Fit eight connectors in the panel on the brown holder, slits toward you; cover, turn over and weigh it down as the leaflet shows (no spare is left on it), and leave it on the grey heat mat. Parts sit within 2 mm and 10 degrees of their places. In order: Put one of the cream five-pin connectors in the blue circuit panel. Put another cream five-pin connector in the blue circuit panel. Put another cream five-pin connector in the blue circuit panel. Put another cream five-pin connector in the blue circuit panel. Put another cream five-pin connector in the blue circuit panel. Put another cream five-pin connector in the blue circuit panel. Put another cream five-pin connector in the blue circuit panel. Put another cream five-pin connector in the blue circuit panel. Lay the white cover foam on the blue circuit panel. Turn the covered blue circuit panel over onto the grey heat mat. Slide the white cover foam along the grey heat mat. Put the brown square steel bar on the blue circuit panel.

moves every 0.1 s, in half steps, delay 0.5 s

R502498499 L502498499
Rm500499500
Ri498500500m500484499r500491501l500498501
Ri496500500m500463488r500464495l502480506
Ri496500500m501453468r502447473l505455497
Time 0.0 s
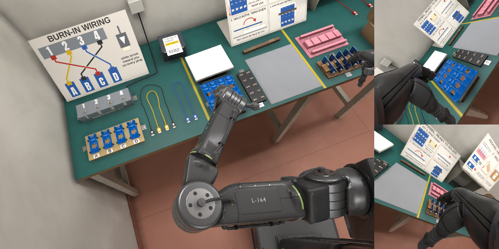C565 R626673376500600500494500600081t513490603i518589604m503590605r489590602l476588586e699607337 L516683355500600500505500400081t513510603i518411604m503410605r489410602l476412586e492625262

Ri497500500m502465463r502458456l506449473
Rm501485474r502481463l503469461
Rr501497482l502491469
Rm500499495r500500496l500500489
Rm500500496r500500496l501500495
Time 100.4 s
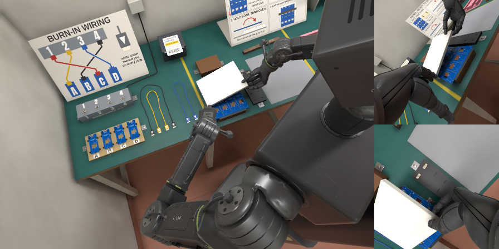C565 R541710395414547479545589511007t512526604i517545605m504546605r489547602l476543592e635643381 L503710350501600509492509401079t513506604i518415606m503415605r490414602l477418589e466667256

R501530498
R501520498
hold
hold
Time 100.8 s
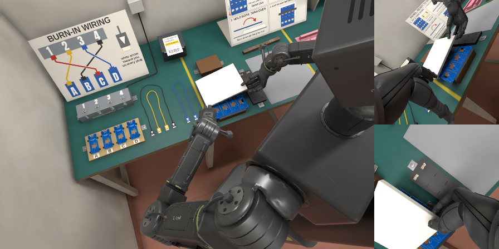C565 R541716395414546480545589511008t511526604i517545605m504546606r489548602l476543592e634646379 L503710350501600509492509401079t513506604i518415606m503415605r490414602l477418589e466667256

hold
hold
R502498499t503511497
hold
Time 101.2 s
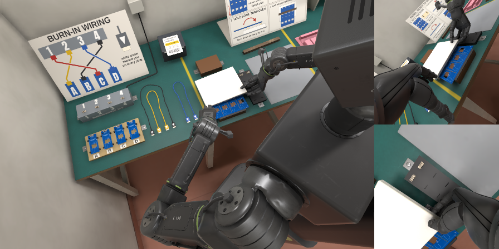C565 R541721395414546480545589511008t511526604i517546605m504547606r490548602l476543592e632650378 L503710350501600509492509401079t513506604i518415606m503415605r490414602l477418589e466667256

Rt502508498i500494498r500498499
Rt500503499i500498499m500499499r500499500
Rt500499500i500501500m500501500r500501500l500501500
Rt500499500i500501500m500501500r500501500l500502500
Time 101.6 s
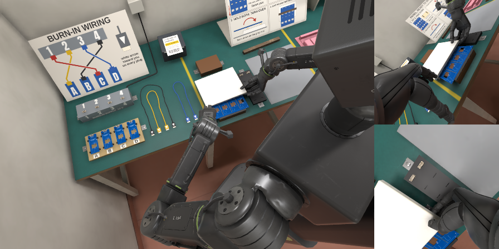C565 R541722395414546480545589511008t511526604i517546605m504547606r490548602l476543592e632650378 L503710350501600509492509401079t513506604i518415606m503415605r490414602l477418589e466667256

Rt500498500i500502500m500502500r500502500l500503500
Rt500498500i500502500m500502500r500502500l500503500
Rt500495500i500507500m500507500r500507499l500507500
Rt501493500i500509500m500509500r500508499l499512500
Rt501496500m500507499l500511500
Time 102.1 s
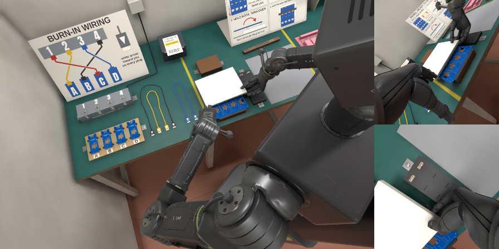C565 R541722395414546480545589511011t511525604i517548605m504548606r490549603l476543592e632650378 L503710350501600509492509401079t513506604i518415606m503415605r490414602l477418589e466667256

Rt501500500r500503500l501508500
Rt501502500m500503500l501505500
Rm499503500
R502500499t500501500m499503500
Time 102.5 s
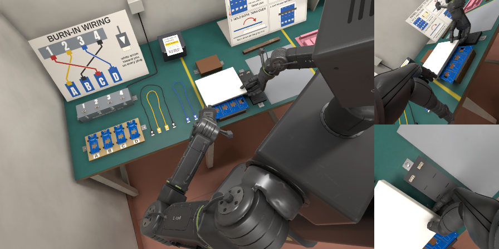C565 R541722395414547480545589511019t511521604i517553606m504553606r490554602l476549592e632650378 L503710350501600509492509401079t513506604i518415606m503415605r490414602l477418589e466667256

R513500504m499504500
R527496508
R535486510
R533476510m500504501
R522478504m500501501
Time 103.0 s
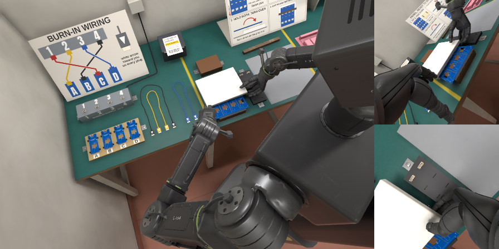C565 R541722395414547480545588511025t513520604i517558606m503556605r490559602l477560592e632650378 L503710350501600509492509401079t513506604i518415606m503415605r490414602l477418589e466667256

R510486501m501499500
Rm501498500
hold
Rm500499500
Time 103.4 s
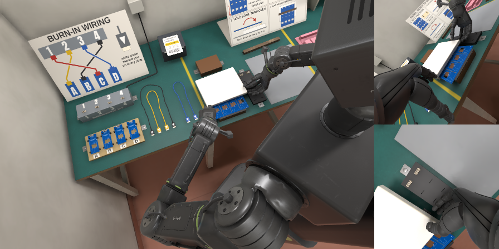C565 R545720397414547480546588511027t512520604i517558606m503559605r490559602l477560592e634646379 L503710350501600509492509401079t513506604i518415606m503415605r490414602l477418589e466667256

R498498499t500498500i500502500m500502500r500502500l500502500 L504502499500496500500
R494492507502494507500 L520512504500480500500
R490486514504486514500r500502500 L540524512500460500500
R486482519505480518500 L556532516500444500500
R486482521505478518500 L561538518499440502500
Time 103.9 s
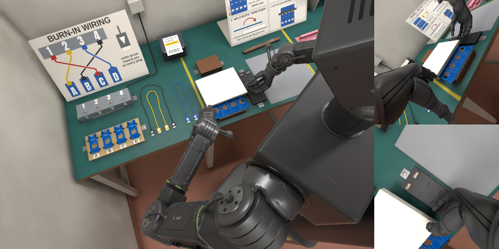C565 R547718397414547480545588511026t512520604i517558606m504559605r490559602l477560592e636642380 L503710350501600509492509401079t513506604i518415606m503415605r490414602l477418589e466667256

R492486514 L550548513499450502500
R496492507502492507500 L535556508499466502500
R498496499 L518554501502482501500
L507542498
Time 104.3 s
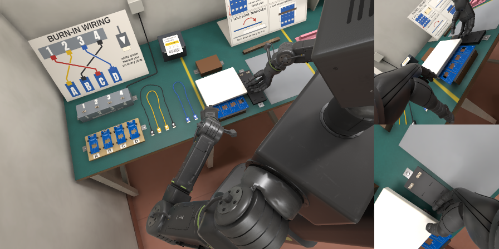C565 R546717398413544477542590513030t512518604i518560606m504560605r490561602l477562592e636642381 L506712351500600509501509400079t513506604i518415606m503415605r490414602l477418589e472670257

L501524496503498497500
L499510498502500492500
L499510498501500490500
L497508497501500490500
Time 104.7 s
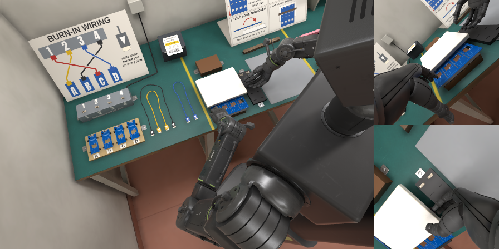C565 R544715401412538470533592519030t512518604i518560606m504561605r490561602l477562592e635641382 L514720354497600507531508405079t513506604i518415606m503415605r490414602l477418589e489679260

L499508498500500492500
Lm501501501
L499508498i500500499
Lm501501502
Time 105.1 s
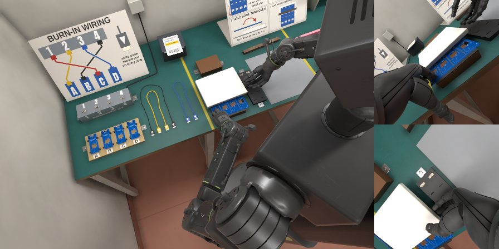C565 R544715401412537469533593519030t512518604i518560606m504561605r490561602l477562592e635641382 L515724354498599510534510407079t513506604i518415606m503414605r490414602l477418589e492680259

Li500500499
hold
Li500500501m500502502
hold
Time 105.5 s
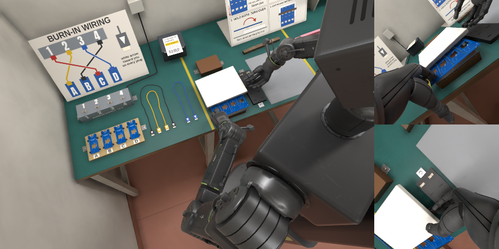C565 R544715401412537469533593519030t512518604i518560606m504561605r490561602l477562592e635641382 L515724354502599512535510407079t513506604i518415606m503414604r490414602l477418589e491680258

hold
R498500499
hold
hold
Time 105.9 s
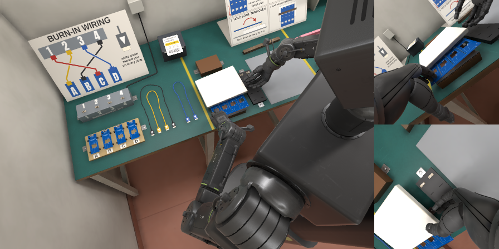C565 R544715401412537469533593519030t512518604i518560606m504561605r490561602l477562592e635641382 L515724354502599512535511407079t513506604i518415605m504414605r490414602l477418589e491680258

R498500499
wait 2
L499510498497500495500
L499510498498500491500m500502501
L499510498499500489500
L499510498500500487500
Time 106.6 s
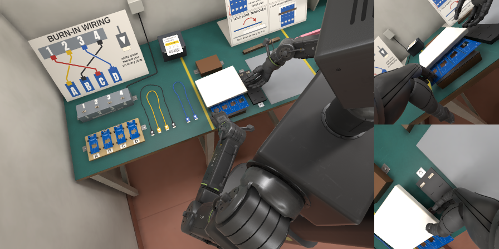C565 R544715401412537469533593519030t512518604i518560606m504561605r490561602l477562592e635641382 L515724354502599512535511407079t513506604i518415606m503415605r490414602l477418589e491680258

L499508498500502487500
L499508498500502487500
hold
Lm501501501
hold
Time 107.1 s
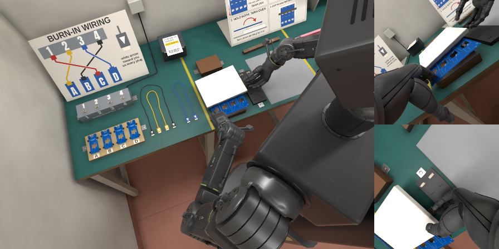C565 R544715401412537469533593519030t512518604i518560606m504561605r490561602l477562592e635641382 L515724354505599514535511407079t513506604i518415606m503415605r490414602l477418589e491680257

hold
R479506492t500501500i500499500m500499500r500499500l500499500
R461514484499500502500
R445516480496500507500
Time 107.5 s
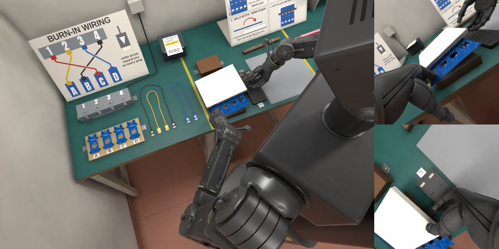C565 R544715401412537469533593519030t512518604i518560606m504561605r490561602l477562592e635641382 L515724354511598516536511407079t513506604i518415606m503415605r490414602l477418589e490680256

R444516479493500510500
R449512483487500515500
R458508486487500517500
R476504491
R489500495494502507500
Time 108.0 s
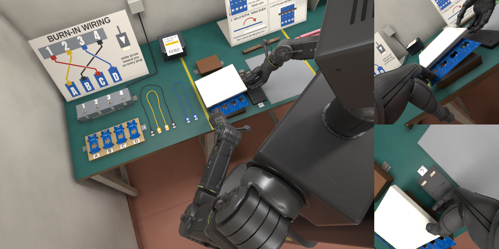C565 R541716400412537469532593519029t512519604i518560606m504560605r490560602l477562592e633644382 L515724354511598516536511407079t513506604i518415606m503415605r490414602l477418589e490680255

hold
Rt500503500i500496500m500497500r500498500l500497500
R499500498500500500500t500505500i500494500m500495500r500495500l500495500
Rt500505500i500494500m500495500l500495500
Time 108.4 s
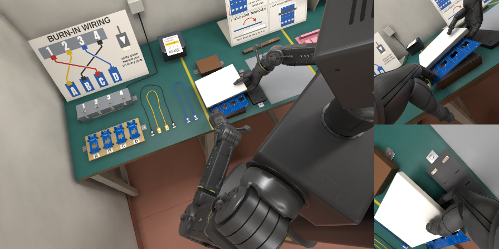C565 R532718397410528467525596513028t512519604i517559606m504560605r490560602l477561592e628652379 L515724354511598516536511407079t513506604i518415606m504415605r490414602l477418589e490680256

Rt500505500i500494500m500495500r500495500l500495500
Rt500499500i500499500m500495500r500495500l500494500
Rt500504499i500496499m500499500r500494500l500494500
Rt501516495i500491497m500498498r500495500 Li500500499
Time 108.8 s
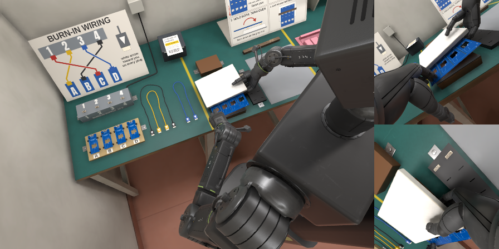C565 R531718397409524467522597510027t512520604i517559606m504559605r490560602l477561592e628653379 L515724354511598516536511407079t513506604i518415606m503415605r490414602l477418589e490680256

Rt503529489i499486494m500496497r500498499 Li500500499
Rt504536483i499482492m500492496r500496498l501497499 Li500500499
Rt504533484r501495498 Li500499498m500500501
Rt504531485i500481492m500492497l501496499 Li500498498
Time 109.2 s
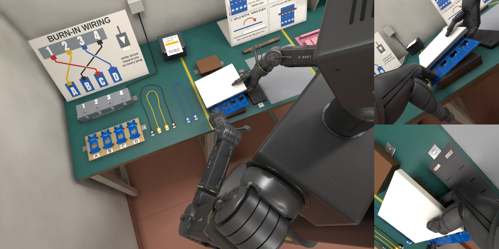C565 R531718397409524467522597510020t512522605i518554606m504554606r490554602l477554592e628654379 L515724354511598516536511407079t513506604i518415606m504415605r490414602l477418589e490680255

hold
Rr500495498 Lm500500502
Rm500494498 L501508498i500499501m500501502
Rt502532484m500495498r500497499 Li500500501
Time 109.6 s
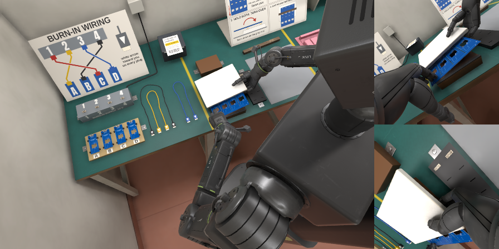C565 R531718397409524467522597511013t513526604i517552605m504552604r489552602l476551592e628654379 L515724354511598516536511407078t513506604i518417606m504415605r490414602l477418589e490680256

Lm500502501
Ri491483492
Ri491482492l500498499
Rt503532484r500496498l501497499
